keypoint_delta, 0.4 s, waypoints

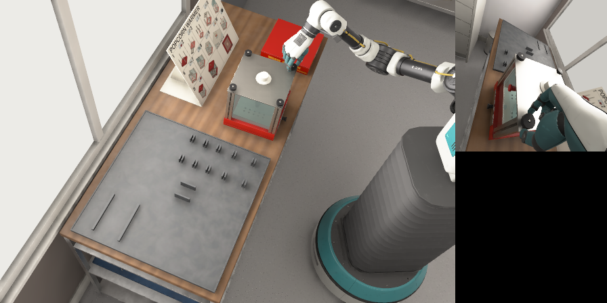R 356 1346 1194, 0 100 0, -76 0 -65, 17, tips 15 24 124, 15 68 126, 7 45 69, -10 41 62, -22 41 56. Base. Camera 1583, 7 86 51, 100 -8 0

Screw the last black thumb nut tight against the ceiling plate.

R500500500491500493507500507t483508500i516492500m500500500r500500500l500500500 B500500500
